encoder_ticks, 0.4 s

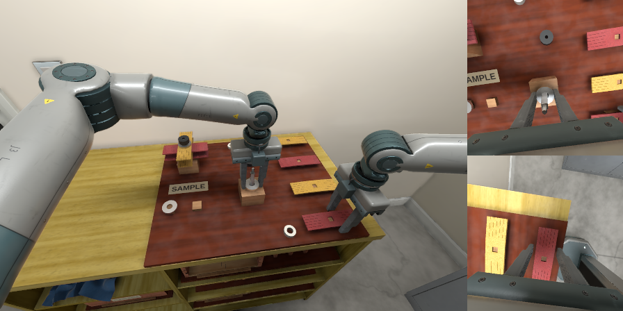R joints 108 73 -119 139 -96 78 -24, 389 -356 41, 0 0 -100, -100 0 0, 61. L joints 99 1 -101 95 -82 79 -87, 518 -122 81, 0 0 -100, 0 -100 0, 44. Torso joints 696. Base. Camera 138 -14 558, 73 -10 -67, -13 -99 0
3274,2880,695,3635,957,2939,1770,61,3174,2056,903,3127,1113,2945,1053,44,696,0,0,2048

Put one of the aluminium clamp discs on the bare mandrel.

3274,2880,695,3634,958,2939,1770,61,3171,2056,902,3125,1111,2944,1053,41,696,0,0,2048
